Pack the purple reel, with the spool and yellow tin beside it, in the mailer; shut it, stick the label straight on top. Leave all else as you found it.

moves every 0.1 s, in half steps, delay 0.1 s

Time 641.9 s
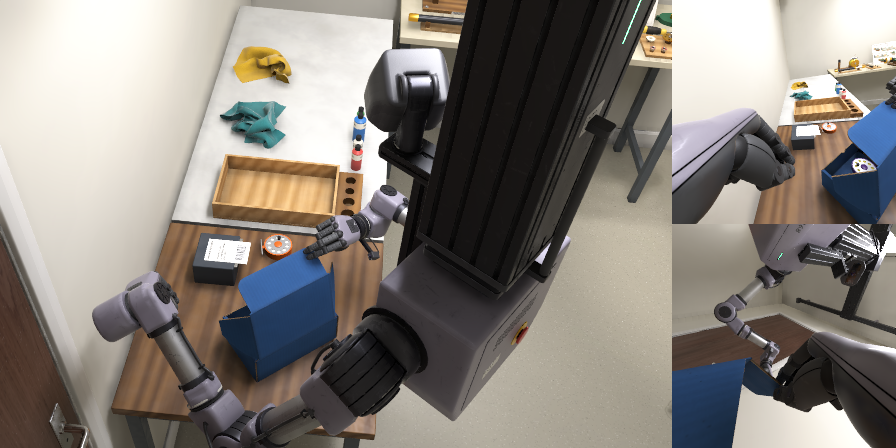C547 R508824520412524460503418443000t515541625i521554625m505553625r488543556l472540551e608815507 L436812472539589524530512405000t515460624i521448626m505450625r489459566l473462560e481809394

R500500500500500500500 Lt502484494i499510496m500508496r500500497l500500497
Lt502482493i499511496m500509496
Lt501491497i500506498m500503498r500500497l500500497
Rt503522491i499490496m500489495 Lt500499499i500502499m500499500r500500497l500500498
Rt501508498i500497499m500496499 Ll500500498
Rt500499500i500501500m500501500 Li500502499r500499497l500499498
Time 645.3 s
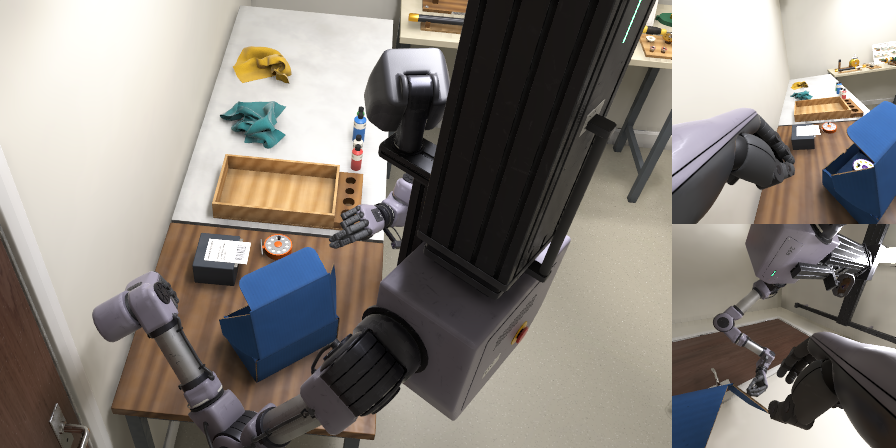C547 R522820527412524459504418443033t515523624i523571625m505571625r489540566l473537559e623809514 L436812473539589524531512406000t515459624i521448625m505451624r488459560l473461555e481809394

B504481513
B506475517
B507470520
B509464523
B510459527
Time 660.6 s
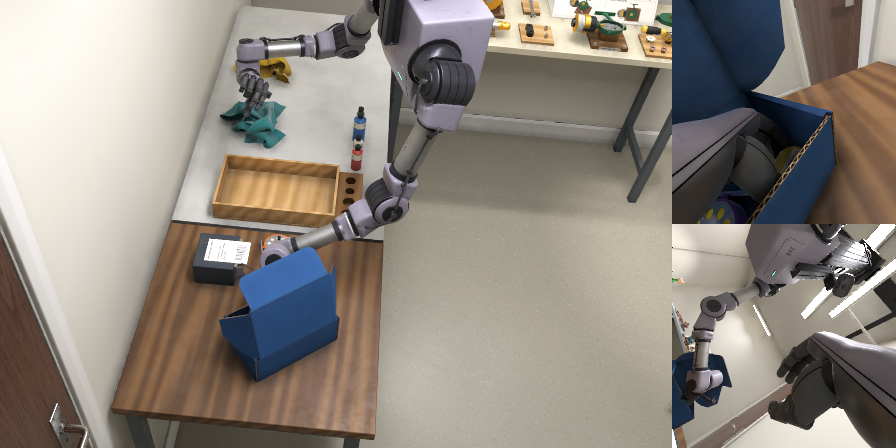C547 R462820647483524405549418470033t515523624i523571625m505571625r489540566l473537559e530809722 L473888501475597496491501600038t515490625i524418626m505456575r489460567l473462560e553819561

hold
Lt500497500i500505500
Lt500497500i500505500
Lt500497500i500505500
Lt500501500i500501500
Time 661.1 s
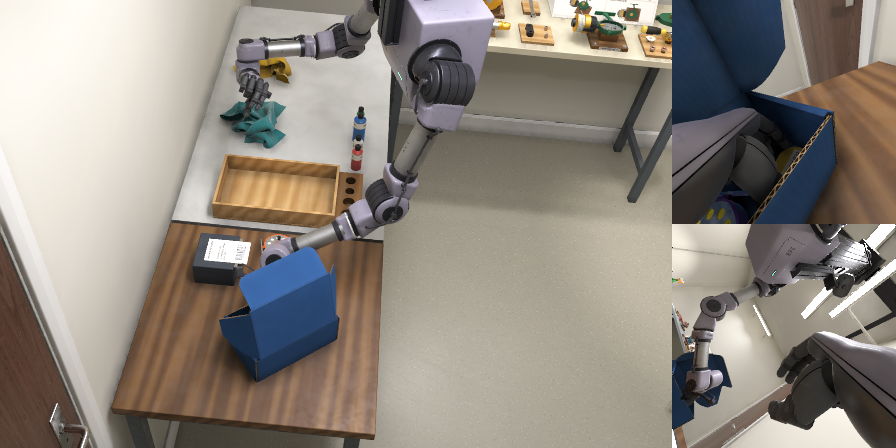C547 R462820647483524405549418470033t515523624i523571625m505571625r489540566l473537559e530809722 L473888501475597496491501600032t515487625i523425626m505456575r489460567l473462560e554819561

Lt500494500i500506499m500500499r500500499l500500499
Lt500487498i499513497m500500497r500500497l500500497
Lt501482497i499517496
Lm500500497r500500497l500500498
Lt503481497i499518496m500500497r500500497l500500498
Lm500500497r500500497l500500498
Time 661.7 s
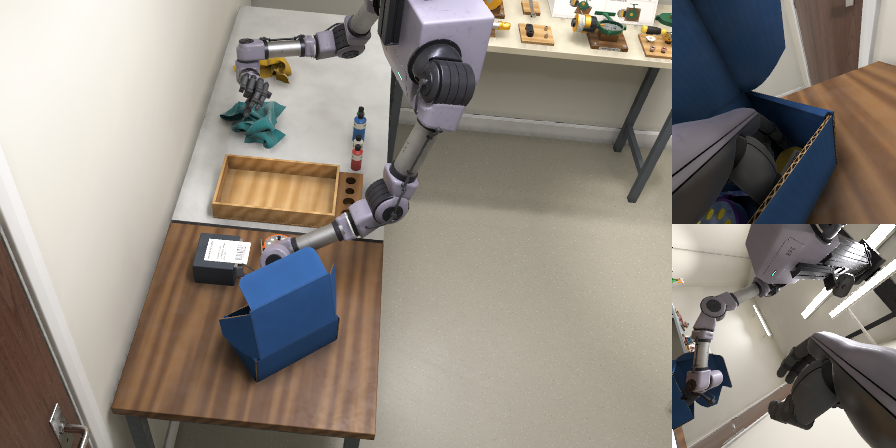C547 R462820647483524405549418470033t515523624i523571625m505571625r489540566l473537559e530809722 L473888501475597496491501600029t514485624i523427625m505456572r489460563l473462557e554819561

Lm500500497r500500497l500500498
Lm500500497r500500497l500499498
hold
L503498503m500500497r500499497l500499498
L508498504
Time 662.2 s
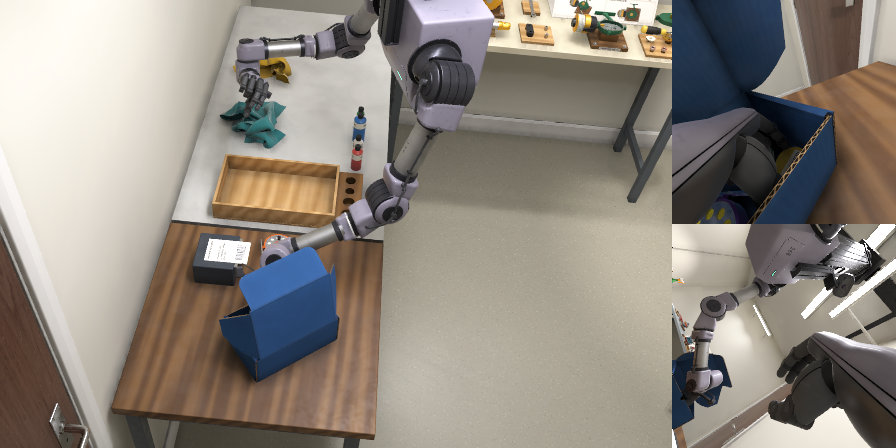C547 R462820647483524405549418470033t515523624i523571625m505571625r489540566l473537559e530809722 L473888501475597496491501600029t514485624i523427626m505456567r489460559l473461554e554819561

L511498507m500500497l500499498
L513498506m500499498r500499499
L514502508
L511504507
Lt504482497r500499499
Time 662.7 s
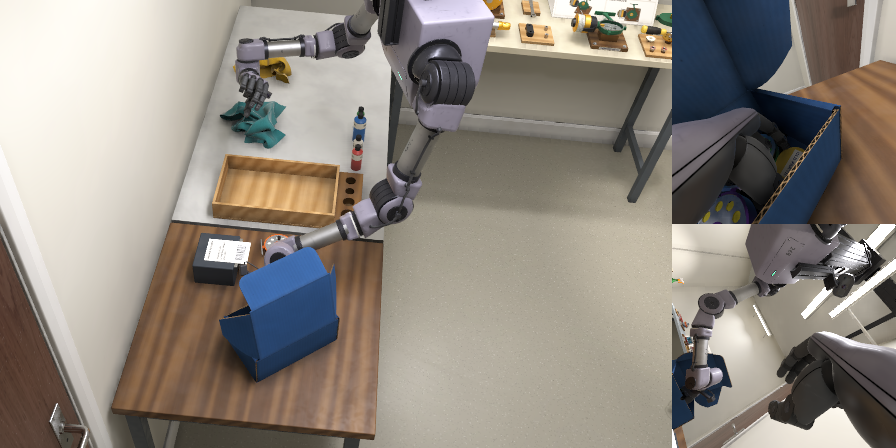C547 R462820647483524405549418470033t515523624i523571625m505571625r489540566l473537559e530809722 L476888503475597496491501600029t514485624i523427626m505456563r488458556l472460551e557820562

hold
hold
Lt501491499i499509498
Lt499500500i500501500
Lt499500500i500499500
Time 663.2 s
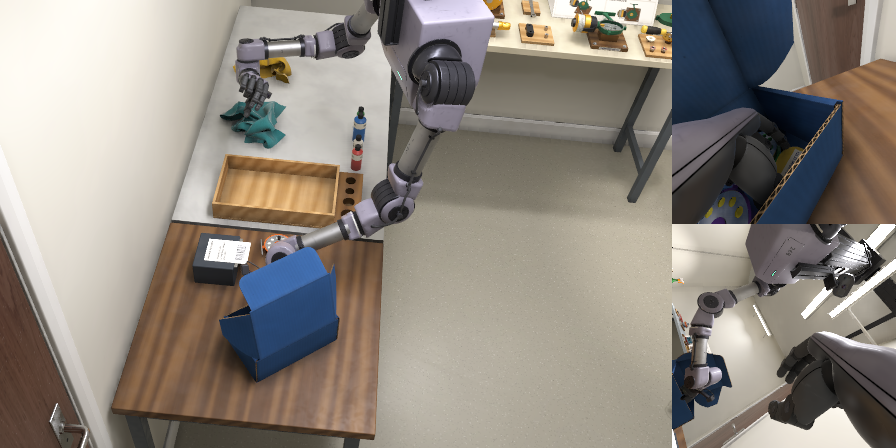C547 R462820647483524405549418470033t515523624i523571625m505571625r489540566l473537559e530809722 L476888503475597496491501600029t515485624i523427626m505455563r488457555l472460551e557820563

Lt500501500
Li500499500
Lt500501500
Lt500504500i500496500
Lt500505500
Lt500503500
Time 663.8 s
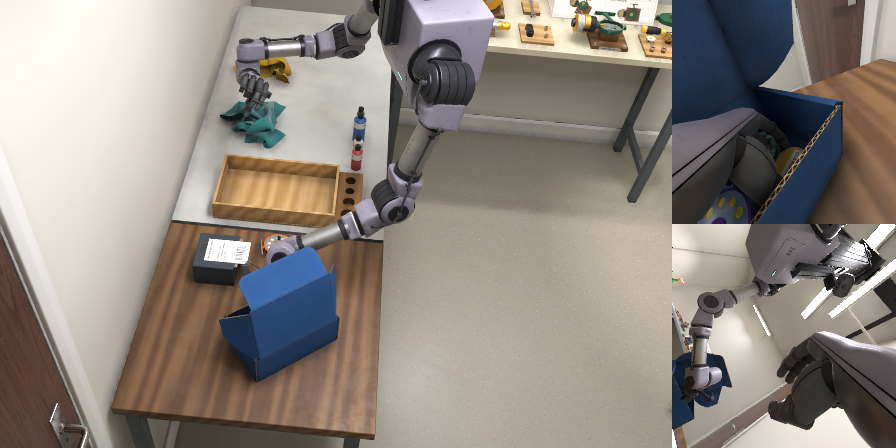C547 R462820647483524405549418470033t515523624i523571625m505571625r489540566l473537559e530809722 L476888503475597496491501600036t514489624i523422626m505455563r488457555l472460551e557820563

Lt501500500i500498500m500501504r500502505l500501503
Lt501497500i500498500m500502507r500501505l501502505
Lm500501507r500501505l501502506
Lm500500506r500501506l500501505
Lm500499504
